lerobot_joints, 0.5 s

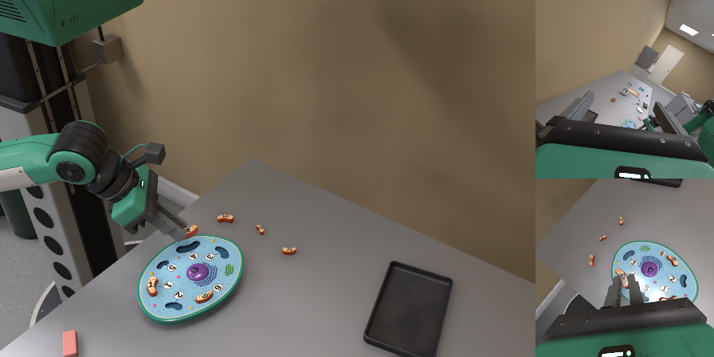R joints -23 19 -11 134 -158 70 -14, 384 -179 71, 49 34 -80, 57 -82 1, 14. L joints 49 35 -14 94 -68 76 -25, 641 192 512, 16 -98 -15, -94 -19 28, 110. Torso joints 799. Camera 826 -674 693, -38 69 -62, 88 48 0
{"right_j1.pos": -22.8, "right_j2.pos": 19.2, "right_j3.pos": -10.5, "right_j4.pos": 133.6, "right_j5.pos": -158.1, "right_j6.pos": 70.4, "right_j7.pos": -13.9, "right_grip.pos": 13, "left_j1.pos": 49.1, "left_j2.pos": 34.5, "left_j3.pos": -14.3, "left_j4.pos": 93.8, "left_j5.pos": -68.4, "left_j6.pos": 76.1, "left_j7.pos": -25.5, "left_grip.pos": 100, "t1.pos": 798.7}

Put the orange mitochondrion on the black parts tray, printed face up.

{"right_j1.pos": -20.1, "right_j2.pos": 18.4, "right_j3.pos": -10.8, "right_j4.pos": 133.2, "right_j5.pos": -158.4, "right_j6.pos": 72.7, "right_j7.pos": -12.9, "right_grip.pos": 0, "left_j1.pos": 49.2, "left_j2.pos": 34.5, "left_j3.pos": -14.3, "left_j4.pos": 93.7, "left_j5.pos": -68.4, "left_j6.pos": 76.1, "left_j7.pos": -25.5, "left_grip.pos": 100, "t1.pos": 798.7}
